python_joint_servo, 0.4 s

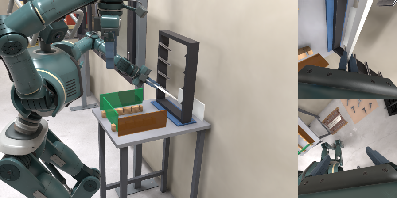R joints 3 141 24 81 -37 115 -166, 314 -364 520, 0 0 -100, 0 -100 0, 110. L joints 111 75 -123 131 -153 55 5, 504 301 178, 84 2 -54, 53 23 82, 6. Torso joints 302. Base. Camera 371 -1213 765, 6 91 -40, 100 -5 4
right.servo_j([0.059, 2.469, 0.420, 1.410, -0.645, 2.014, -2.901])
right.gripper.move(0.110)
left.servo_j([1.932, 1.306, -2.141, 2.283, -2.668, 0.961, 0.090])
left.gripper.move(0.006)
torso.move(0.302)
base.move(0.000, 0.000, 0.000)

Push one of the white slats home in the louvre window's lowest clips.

right.servo_j([0.061, 2.467, 0.419, 1.411, -0.646, 2.014, -2.901])
left.servo_j([1.905, 1.301, -2.144, 2.246, -2.714, 0.921, 0.095])
left.gripper.move(0.000)
